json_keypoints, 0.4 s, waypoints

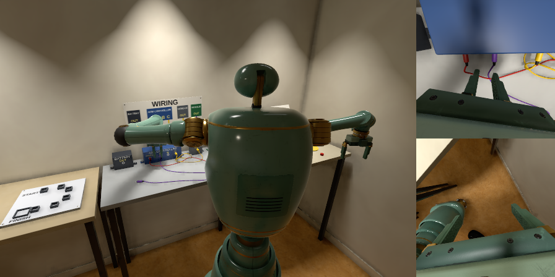R 313 -597 122, 0 0 -100, 0 -100 0, 110. L 422 493 73, 1 1 -100, 17 -99 -1, 28. Base. Camera -709 174 646, 93 1 -38, 1 -100 0
{"right": {"points": [313.5, -596.6, 242.5, 313.4, -531.7, 122.4, 313.5, -661.7, 122.5]}, "left": {"points": [421.5, 492.1, 192.8, 426.5, 469.5, 72.7, 418.2, 516.9, 73.0]}, "base": [0.0, 0.0, 0.000]}

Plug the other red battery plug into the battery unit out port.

{"right": {"points": [313.7, -596.7, 242.3, 313.7, -531.7, 122.3, 313.7, -661.7, 122.3]}, "left": {"points": [415.6, 367.9, 192.3, 407.0, 345.7, 72.3, 424.2, 390.6, 72.3]}}
